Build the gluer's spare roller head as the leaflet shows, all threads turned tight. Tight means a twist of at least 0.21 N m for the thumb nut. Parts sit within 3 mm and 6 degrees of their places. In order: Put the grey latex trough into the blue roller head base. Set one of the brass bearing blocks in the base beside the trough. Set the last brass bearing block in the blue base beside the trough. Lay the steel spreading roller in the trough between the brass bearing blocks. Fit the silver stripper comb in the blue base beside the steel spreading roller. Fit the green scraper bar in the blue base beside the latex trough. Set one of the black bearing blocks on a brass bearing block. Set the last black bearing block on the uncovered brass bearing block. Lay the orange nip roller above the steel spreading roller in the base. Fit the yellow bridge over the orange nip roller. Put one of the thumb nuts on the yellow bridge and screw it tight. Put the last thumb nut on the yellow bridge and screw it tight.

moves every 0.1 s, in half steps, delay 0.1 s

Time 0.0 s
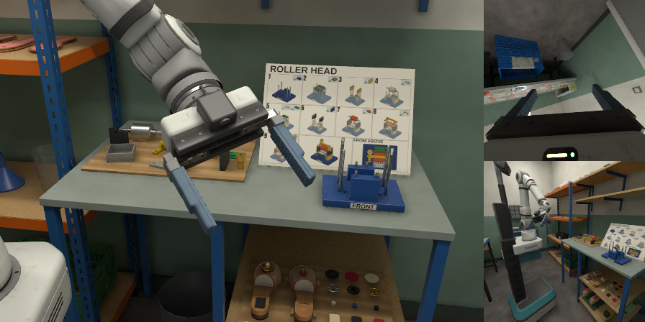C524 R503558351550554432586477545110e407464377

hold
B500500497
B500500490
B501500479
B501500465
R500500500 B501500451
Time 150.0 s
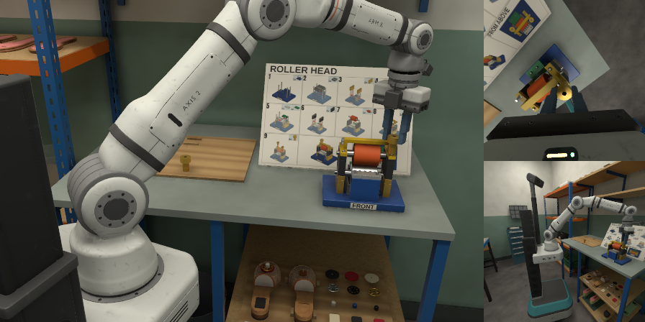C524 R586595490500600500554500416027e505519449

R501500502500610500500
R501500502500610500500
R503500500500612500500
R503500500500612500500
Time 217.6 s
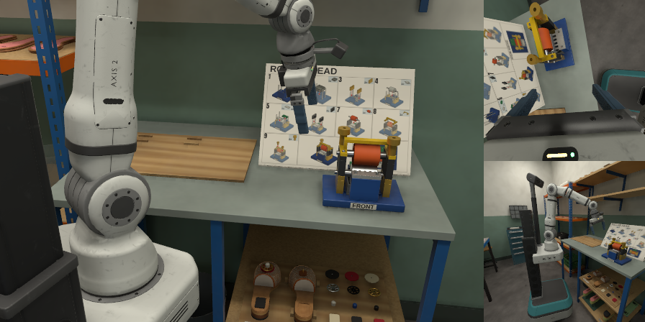C524 R535580487524595519472525407110e452490424

R500500500
hold
hold
hold
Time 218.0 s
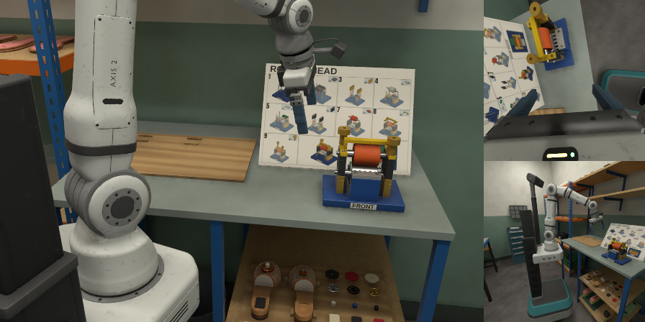C524 R535580487524595518472525407110e452490424

hold
hold
hold
hold
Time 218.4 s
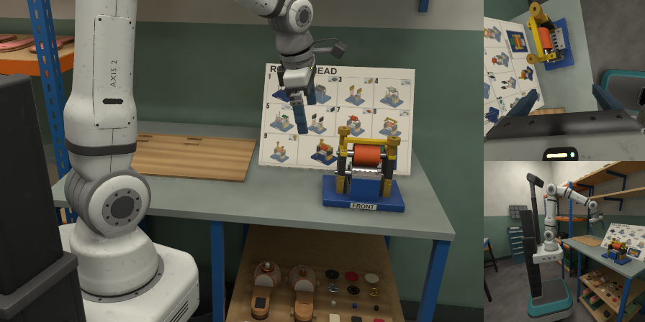C524 R535580487524595518472525407110e452490424

hold
hold
hold
hold
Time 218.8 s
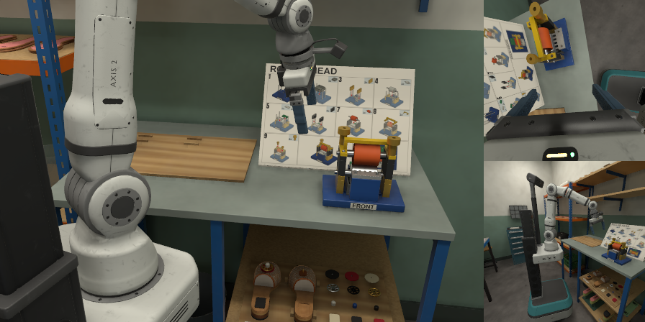C524 R535580487524595518472525407110e452490424

done
